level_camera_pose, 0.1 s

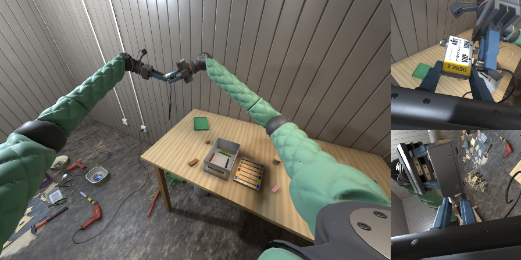R -142 236 767, -90 41 -13, 41 91 5, 17. L -180 239 820, 90 41 13, 15 -1 -99, 50. Camera 687, 0 60 80, 100 0 0
R464559442410541487541591505017 L455560455590541513515499401050

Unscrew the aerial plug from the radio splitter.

R464558442418557489556582508000 L455558455582557512515500401040
